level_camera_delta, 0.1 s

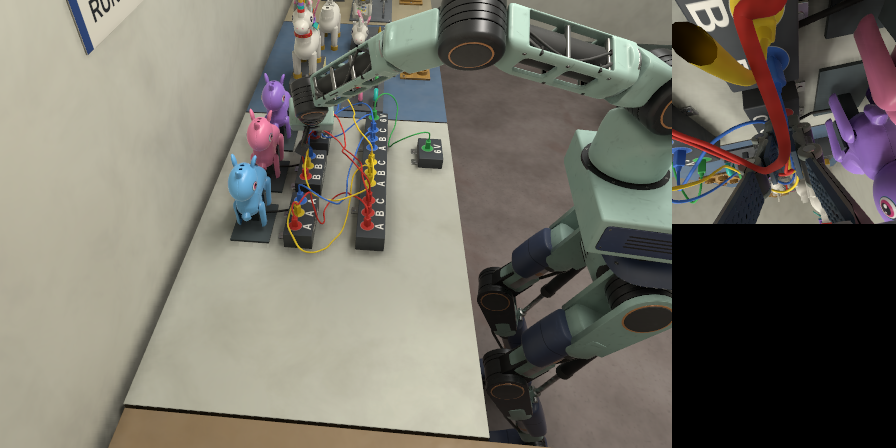R -51 678 1033, -1 71 70, -100 0 -1, 11. Base. Camera 749, 0 70 72, 100 -1 0

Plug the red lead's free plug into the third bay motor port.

R500515500500500500489 B500500500
